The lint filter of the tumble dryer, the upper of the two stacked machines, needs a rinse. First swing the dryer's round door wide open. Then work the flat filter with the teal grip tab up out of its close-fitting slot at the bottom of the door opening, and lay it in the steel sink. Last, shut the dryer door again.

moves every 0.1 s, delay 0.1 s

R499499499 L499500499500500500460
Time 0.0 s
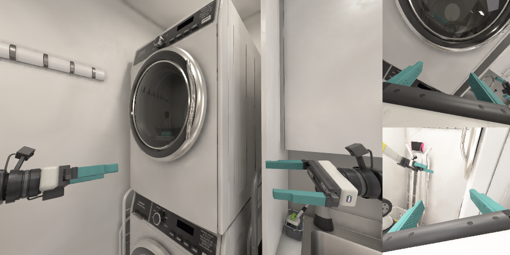C499 R555534348408507538533463587110e596535237 L433534363565507576572464441110e451499259 E496499

L504498502502501501460
L511496506505504502460
R500500498 L521493513509506504460
L531491520512507506460
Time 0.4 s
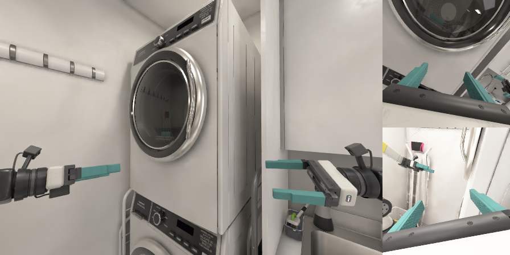C499 R555534348408507538533463587110e596535237 L436533365568505573571468437076e450499259 E496499

L539490524515507507500
L542490525516506506500
L544490525517503505500
L546489525517500504500
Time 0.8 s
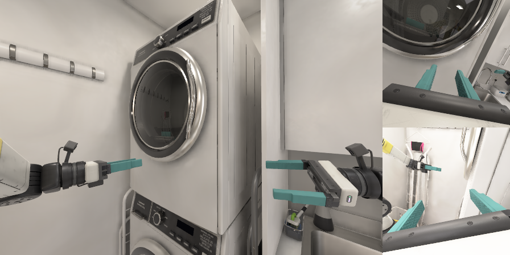C499 R555534348408507538533463587110e596535237 L454529376575496566566491425046e447498262 E496499

L547488523516497504500
L547487520516494503500
L546482515516491503500
L544476510514489503500
